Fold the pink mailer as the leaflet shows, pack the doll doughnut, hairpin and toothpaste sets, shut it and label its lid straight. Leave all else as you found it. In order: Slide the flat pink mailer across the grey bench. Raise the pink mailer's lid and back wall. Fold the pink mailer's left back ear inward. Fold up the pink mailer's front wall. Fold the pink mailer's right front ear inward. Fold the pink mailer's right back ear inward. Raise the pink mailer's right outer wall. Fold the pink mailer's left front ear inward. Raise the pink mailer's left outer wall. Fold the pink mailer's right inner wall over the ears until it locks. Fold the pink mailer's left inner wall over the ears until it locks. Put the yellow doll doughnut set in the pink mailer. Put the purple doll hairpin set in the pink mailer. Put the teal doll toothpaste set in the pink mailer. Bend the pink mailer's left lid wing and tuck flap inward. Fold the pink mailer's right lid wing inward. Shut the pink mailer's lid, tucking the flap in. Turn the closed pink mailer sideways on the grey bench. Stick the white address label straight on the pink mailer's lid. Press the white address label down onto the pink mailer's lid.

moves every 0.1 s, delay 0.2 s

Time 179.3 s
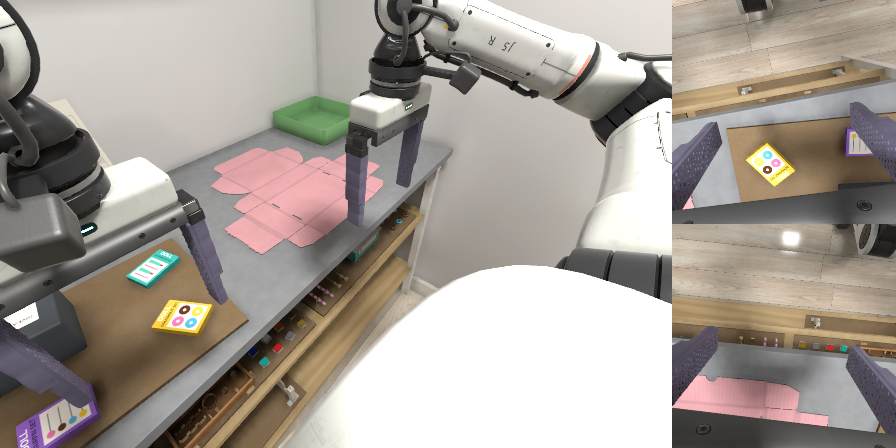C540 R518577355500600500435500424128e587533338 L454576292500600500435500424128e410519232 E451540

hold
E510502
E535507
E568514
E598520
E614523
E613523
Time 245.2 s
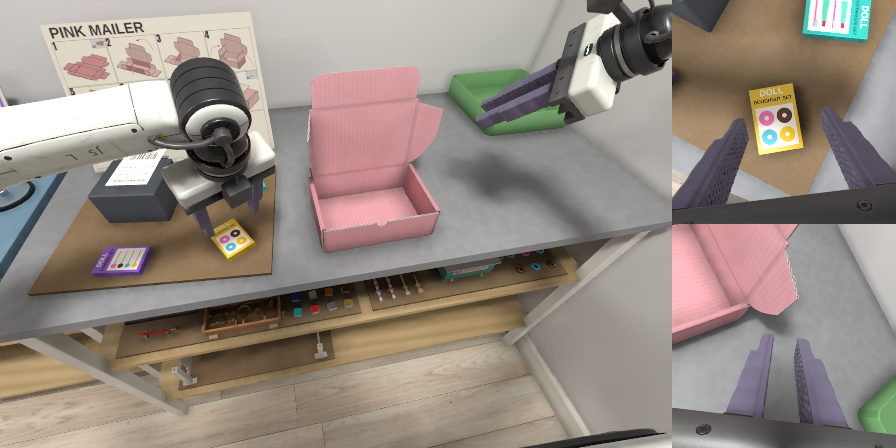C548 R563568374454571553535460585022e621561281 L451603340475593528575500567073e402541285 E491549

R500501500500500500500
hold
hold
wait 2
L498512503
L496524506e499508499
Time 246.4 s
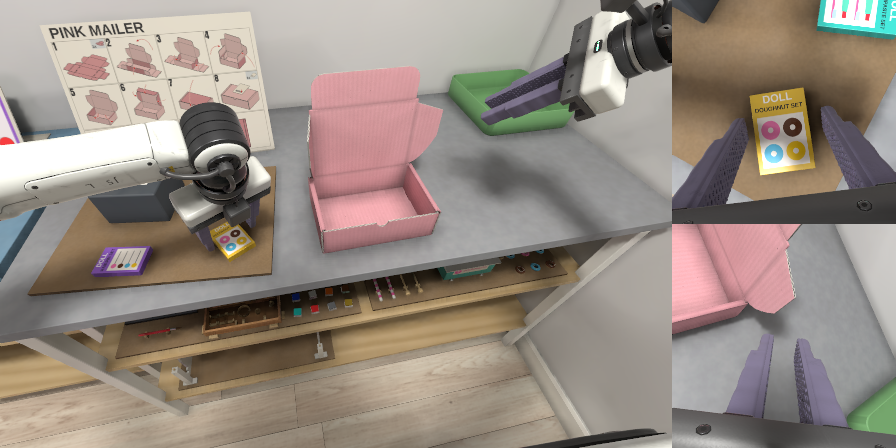C548 R564568374453571553534459585022e621561281 L449614342475593528574500567073e402545285 E491549

L500500500500500500475
hold
hold
hold
hold
hold
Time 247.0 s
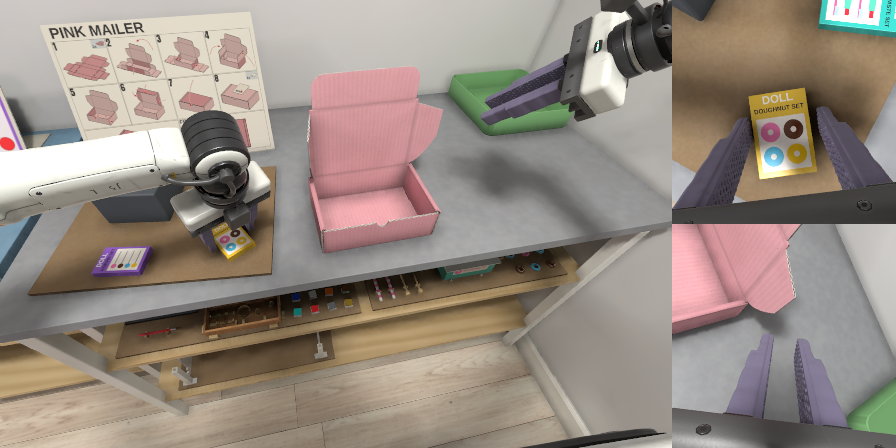C548 R564568374453571553534459585022e621561281 L449614342475593528574500567054e402545285 E491549

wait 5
L500499500
hold
hold
hold
L502485497
L505468495
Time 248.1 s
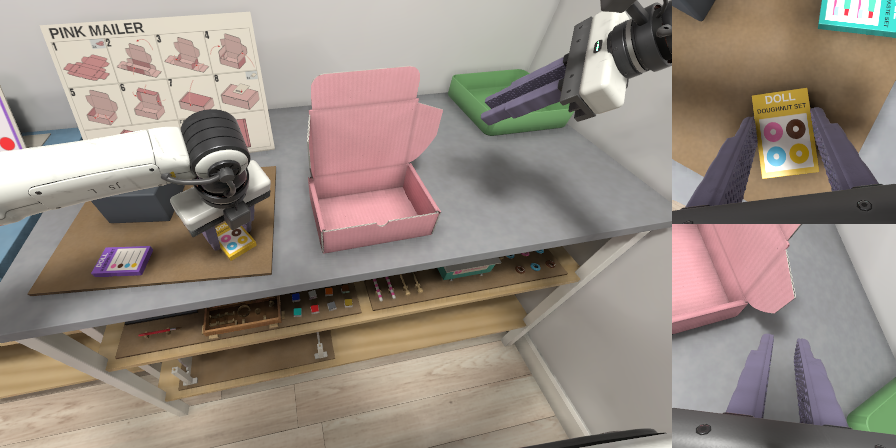C548 R564568374453571553534459585022e621561281 L449614342475593528574500567053e402545285 E491549

L509456494500501500500
L516452494500504500500
L531462495500510500500
L545476498500517500500
L554486501500521500500
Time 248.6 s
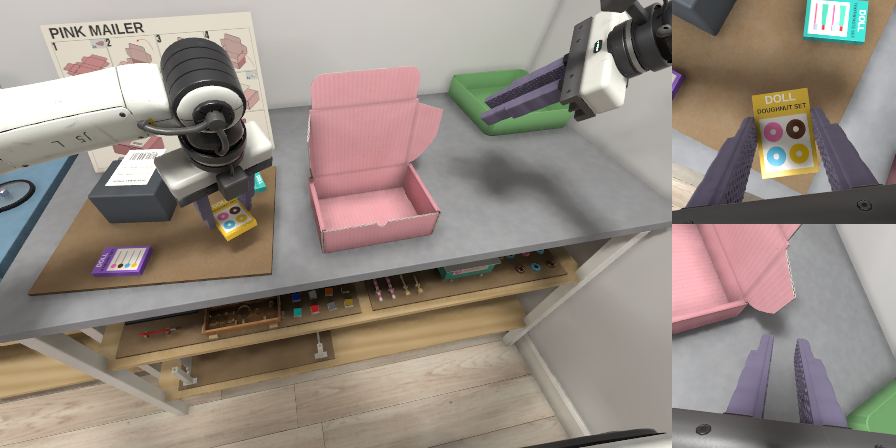C548 R564568374453571553534459585022e621561281 L458593339478593530580500561053e405536287 E491549

L557492504500522500500
L558496506500523500500
L558499509500524499500
L556503516500523499500
L552506522501522499500
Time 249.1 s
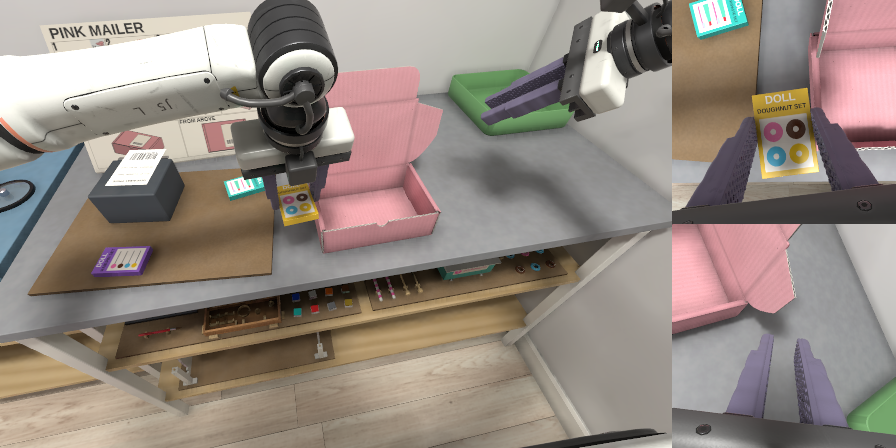C548 R564568374453571553534459585022e621561281 L489588342491593536598501522053e424533294 E491549

L547512527501521499500
L539519531501518499500
L525533527501511499500
L513544521501505499500
L505542515
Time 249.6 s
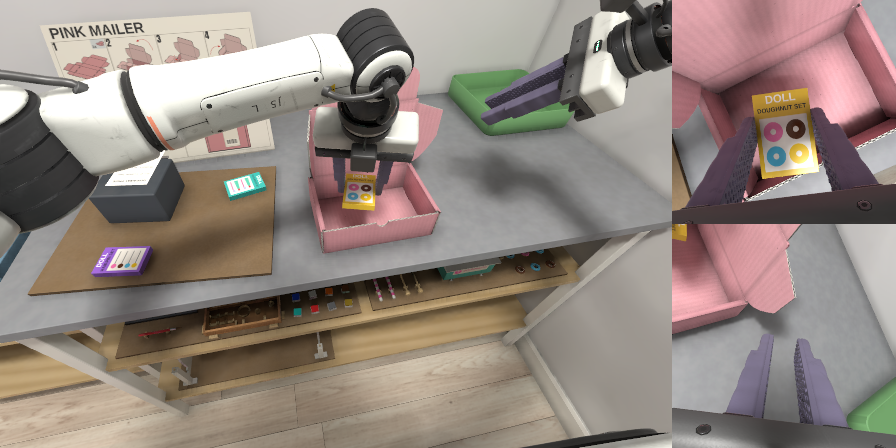C548 R564568374453571553534459585022e621561281 L512598356504593536599501488053e443538296 E491549

L501534510
L500525505
L499518502501500500514
L499509500
hold
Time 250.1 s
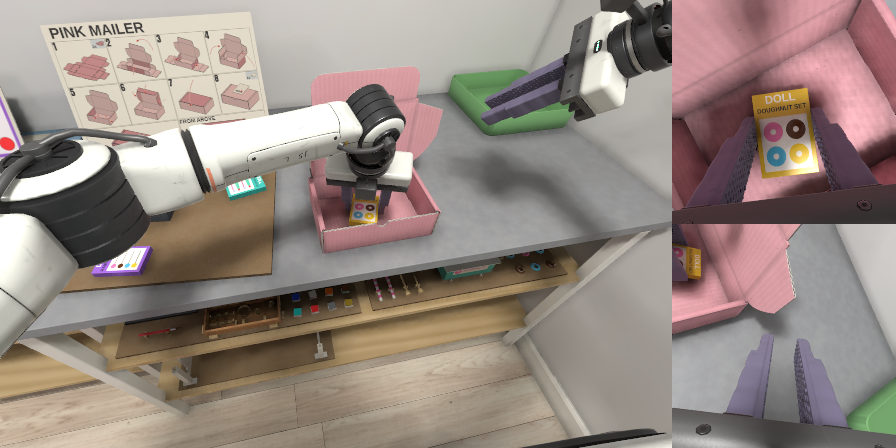C548 R564568374453571553534459585022e621561281 L514615361505593537599500486053e447547295 E491549

hold
hold
hold
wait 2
L501484497
L501466493
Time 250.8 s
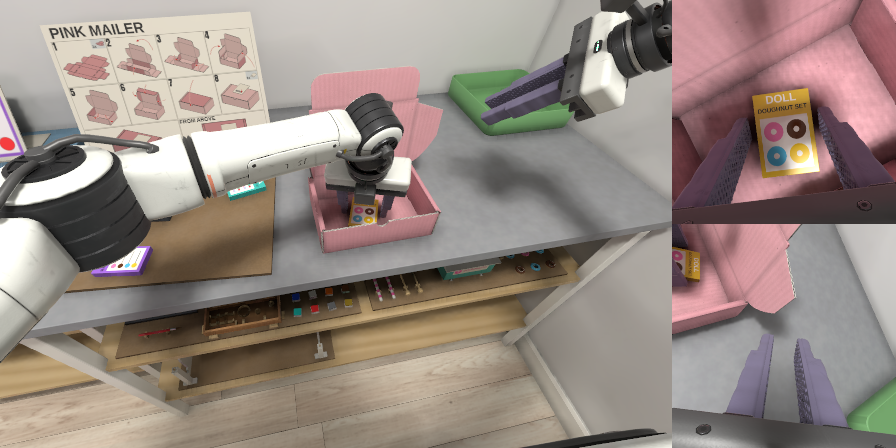C548 R564568374453571553534459585022e621561281 L513615361505593537599500486067e446547295 E491549

L501454490
L497453488
L481466484501499500500
L464482479502498500500
L452493475502497500500
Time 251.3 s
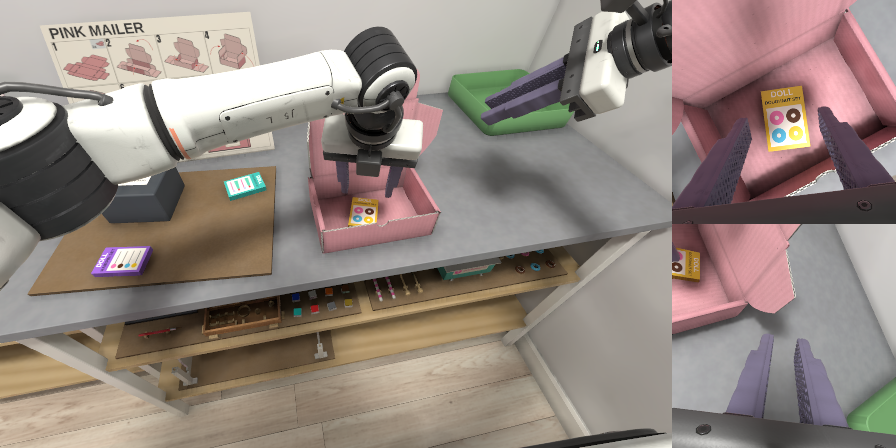C548 R564568374453571553534459585022e621561281 L510594354505592539599500487067e439536296 E491549

L447497474502497500531
L444499476502497500500
L442500479501497500500
L440501484501497501500e448499475
L439501489502497501500e450498470
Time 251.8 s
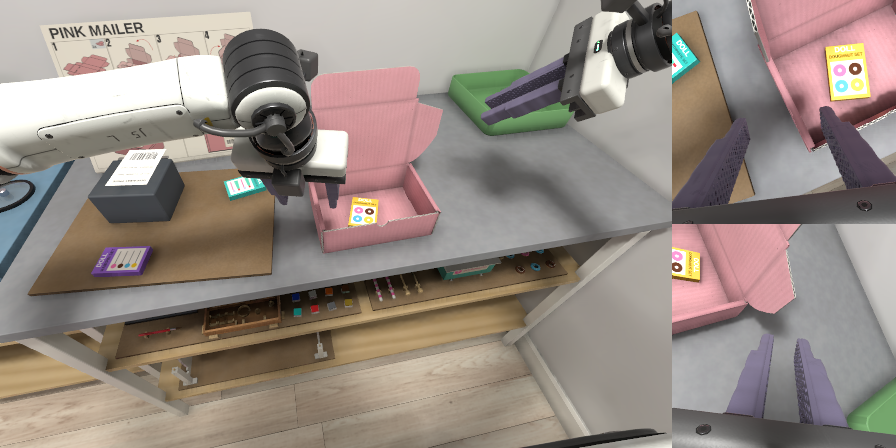C548 R564568374453571553534459585022e621561281 L481591341504590544600500492093e408536288 E491549

L439501492502497500500
L439502494502496500500
L439503494502496500500
L440504492502497501500
L441508490502497501500
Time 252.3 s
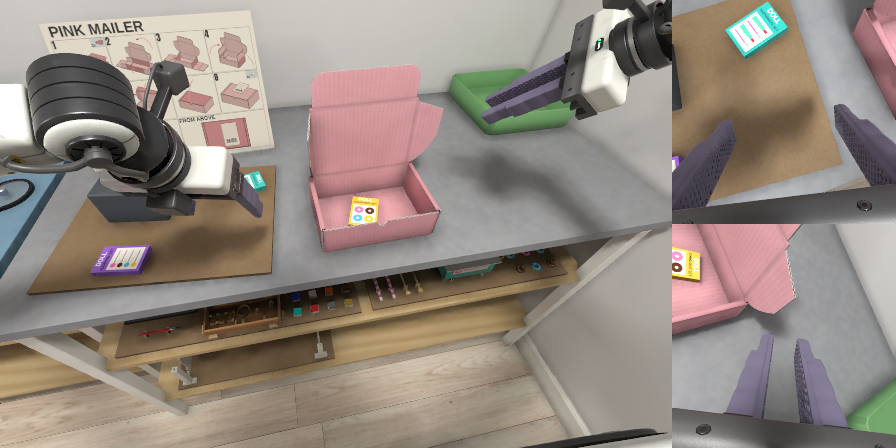C548 R564567374453571553534459585022e621561281 L448591336501587549600500498098e381537268 E491549

L442512489503497500500e471503448
L443516488503497500500
L446518486502497500500
L453517487502498500500
L463513490502498500500
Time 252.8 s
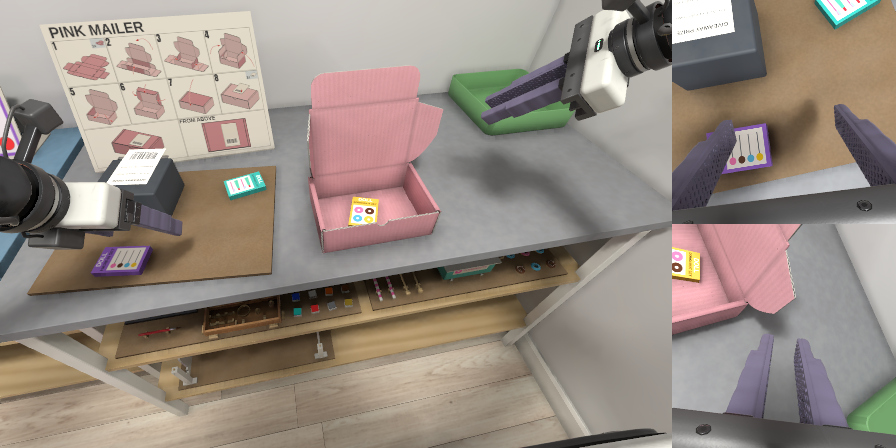C548 R564568374453571553534459585022e621561281 L416598329498585553600500504098e366540238 E491549

L479508495
hold
L500500500
hold
hold
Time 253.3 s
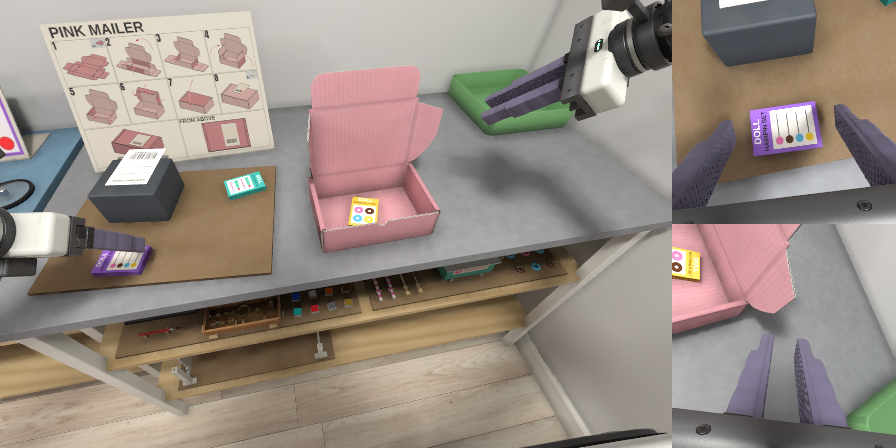C548 R564568374453571553534459585022e621561281 L405602327497584554600500505098e364541228 E491549

L500500500
L500507501
L500519504
L500525506
L499524505
L500517503
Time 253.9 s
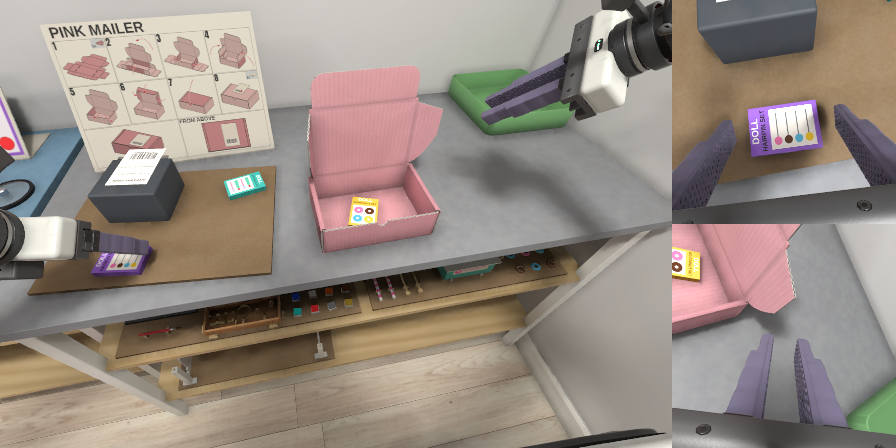C548 R564568374453571553534459585022e621561281 L406607328497584554600500505098e365542231 E491549

L500508501
hold
hold
L500499500500500500475
hold
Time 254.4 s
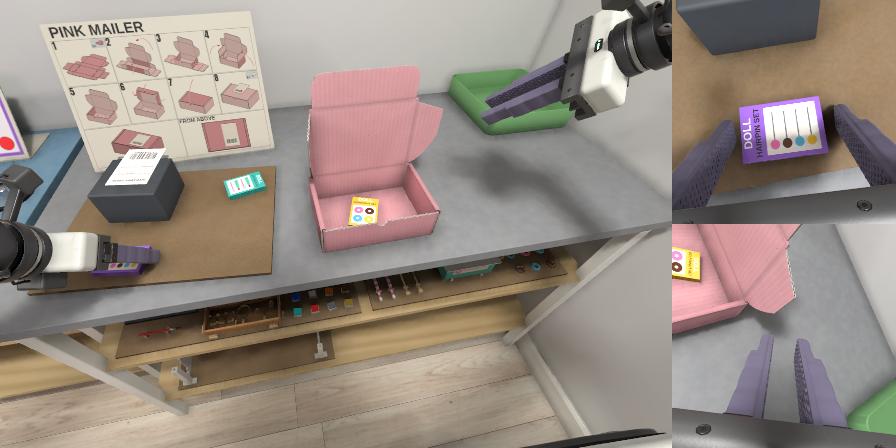C548 R564568374453571553534459585022e621561281 L405613329497584554600500505098e365544232 E491549

hold
hold
hold
hold
hold
hold
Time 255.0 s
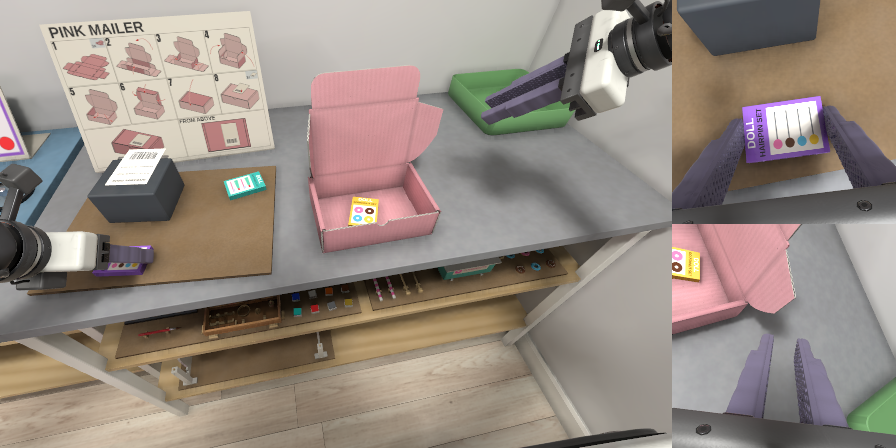C548 R564568374453571553534459585022e621561281 L405613329497584554600500505078e365544232 E491549

L500484497
L501467494
L505456493
L511454495e499487502
L528466502500501500500e503489522
L545480509500503500500
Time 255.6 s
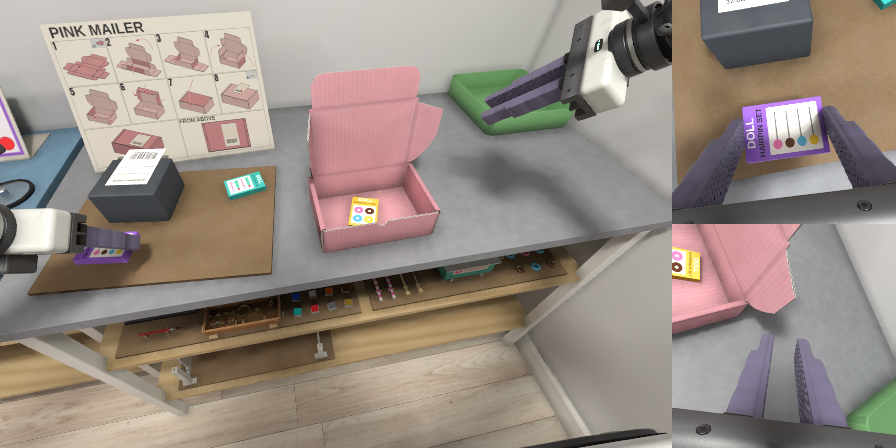C548 R564568374453571553534459585022e621561281 L408596326497584555600500505078e364540230 E491549

L554489514500503500500
L557492516500503500500
L558495514500503500500
L559496512500503500500e531495552
L559498510501504500500e535493548
